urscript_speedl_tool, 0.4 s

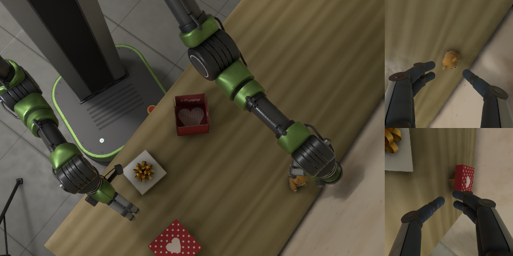R -165 1191 64, 64 61 -47, 49 -79 -36, 15, tips 0 -17 145, 12 15 146, -12 15 147. L 333 1159 162, -9 100 3, 95 9 -28, 52, tips 0 35 146, 12 -34 146, -12 -34 146. Base. Camera 1281, 1 97 25, 100 -1 0

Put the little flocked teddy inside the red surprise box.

speedl(in_tool([0.000, 0.000, 0.000, 0.00, 0.00, 0.00]), a=5) # right
rq_move(225) # right
set_thumb([0.000, 0.000, 0.000]) # right
set_index([0.000, 0.000, 0.000]) # right
set_middle([0.000, 0.000, 0.000]) # right
speedl(in_tool([0.000, -0.002, 0.006, 0.01, 0.01, 0.00]), a=5) # left
rq_move(151) # left
set_thumb([0.000, 0.000, 0.000]) # left
set_index([0.000, 0.000, 0.000]) # left
set_middle([0.000, 0.000, 0.000]) # left
set_base([0.000, 0.000, 0.000])
